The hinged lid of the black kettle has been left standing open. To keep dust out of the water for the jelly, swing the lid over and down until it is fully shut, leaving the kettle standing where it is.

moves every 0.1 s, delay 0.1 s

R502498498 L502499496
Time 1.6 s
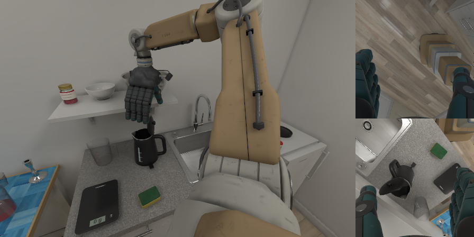C530 R468568396500600500460500408157t500404681i543593684m514593684r486593684l457593684e538490351 L405573176499600500539500592156t500597680i543407683m514407683r486407683l457407683e437508099

Rt500509504i500495502m500495502r500495502l500495502
Rt500546513i500477509m500477509r500477509l500477509
Rt500589510i500449513m500449513r500449513l500449513
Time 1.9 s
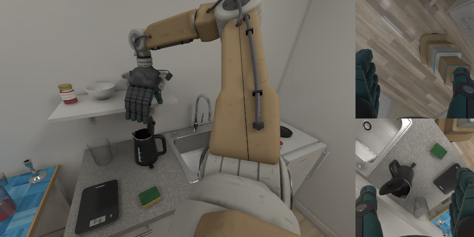C530 R468568396500600499460500408157t500407682i543590685m514590685r486590685l457590685e538490351 L405573176499600500539501592156t500597680i543407683m514407683r486407683l457407683e437508099

Rt500621488i500439510m500439510r500439510l500439510
Rt500613470i500445504m500445504r500445504l500445504
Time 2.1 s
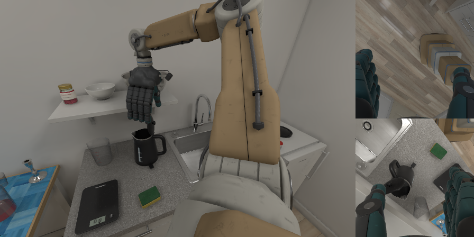C530 R468568396500600499460500408110t500435692i543571692m514571692r486571692l457571692e538490351 L405573176499600500539501592156t500597680i543407683m514407683r486407683l457407683e437508099

hold
Ri500485499m500485499r500485499l500485499
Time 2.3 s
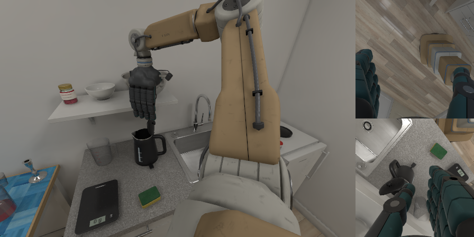C530 R468568396500600499460500408000t500515683i543528697m514528697r486528697l457528697e538490351 L405573176499600500539501592156t500597680i543407683m514407683r486407683l457407683e437508099

Rt500531480i500486498m500493499r500493499l500486498
Rt500530479i500488498m500491499r500491499l500488498
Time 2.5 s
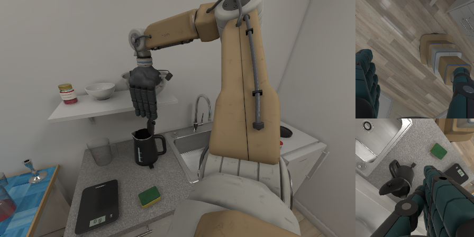C530 R468568396500600499460500408000t500517683i543529698m514529698r486529698l457529698e538490351 L405573176499600500539501592156t500597680i543407683m514407683r486407683l457407683e437508099

R498503494502498501500t500527481i500486498m500493499r500493499l500486498
R491511488504494502500t500528479i500484498m500489499r500489499l500485498
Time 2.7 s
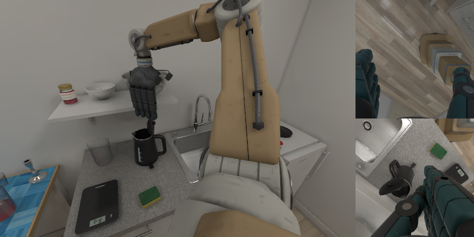C530 R468568396500600500460500408000t500518682i543530698m514530698r486530698l457530698e538490351 L405573176499600500539501592156t500597680i543407683m514407683r486407683l457407683e437508099

R484520482505491504500t500528479i500485498m500488499r500488499l500485498
R477528480505488507500t500529478i500485498m500489499r500489499
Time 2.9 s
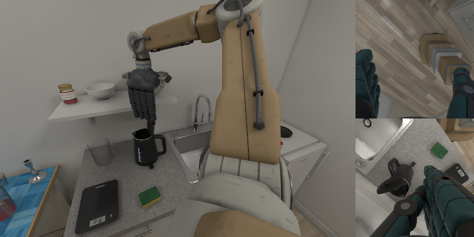C530 R466571394499600502464501407000t500517682i543530697m514530698r486530698l457530697e538490351 L405573176499600500539501592156t500597680i543407683m514407683r486407683l457407683e437508099

R474533481505486511500t500529477m500492499r500492499
R474534486504487513500t500530475m500492499r500492499
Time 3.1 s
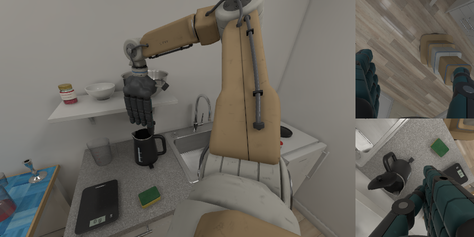C530 R461577390494600506472504404000t500516682i543529698m514529698r486529698l457528698e538490351 L405573176499600500539501592156t500597680i543407683m514407683r486407683l457407683e437508099

R475532492502488515500t500529476
R477531497502489516500t500528477m500486498r500486498
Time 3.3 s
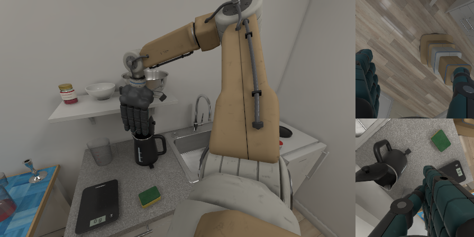C530 R455585387485599508481505402000t500516682i543528697m514528697r486528697l457528697e538492353 L405573176499600500539501592156t500597680i543407683m514407683r486407683l457407683e438508099

R479529501502490517500t500529476m500485498r500485498
R481526503503491518500t500529476m500487498r500487498 L502499497
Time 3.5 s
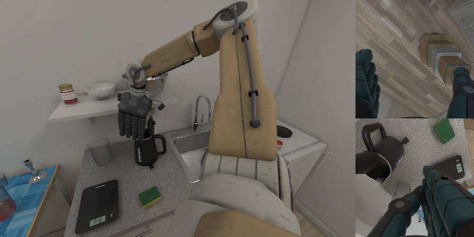C530 R448594387471595507490505401000t500515682i543527697m514527697r486527697l457527697e539497356 L405573176499600500539501592156t500597680i543407683m514407683r486407683l457407683e437508099

R482521504504493518500t500529476m500495499r500495499
R484517503505494518500t500526478m500490499r500490499
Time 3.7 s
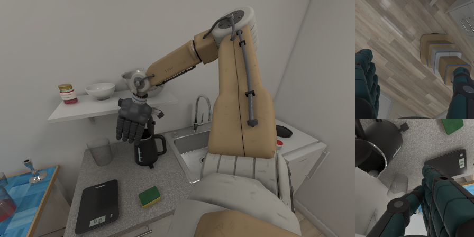C530 R445598387462592507495505400000t500514682i543526697m514526697r486526697l457526697e540499357 L405573176499600500539500592156t500597680i543407683m514407683r486407683l457407683e438507099

R488514503506494518500t500528476m500496500r500496500
R490511502506495518500m500489499r500489499 Le498503499
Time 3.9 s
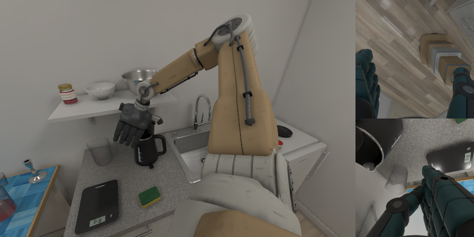C530 R440603388450586508498508400000t500514681i543526697m514526697r486526697l457526697e540502358 L405573176499600500539501592156t500597680i543407683m514407683r486407683l457407683e437507099

R495507502506496515500m500491499r500491499
R499503501505497511500m500490498r500490498
